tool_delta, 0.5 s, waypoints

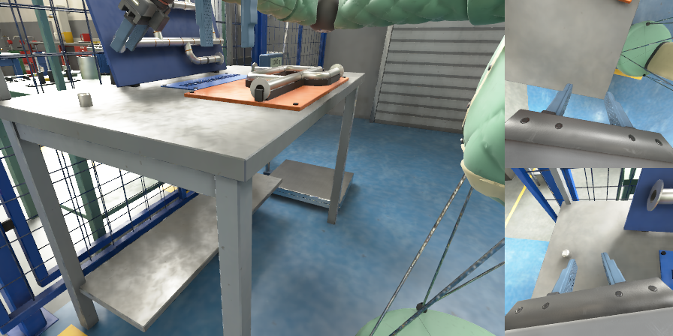R -289 19 687, -67 74 11, 15 0 99, 46. L -38 2 444, 0 100 0, 88 0 -47, 60. Camera 943, 0 43 90, 100 -1 0

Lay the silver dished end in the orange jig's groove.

R512424574494514505500 L500500500
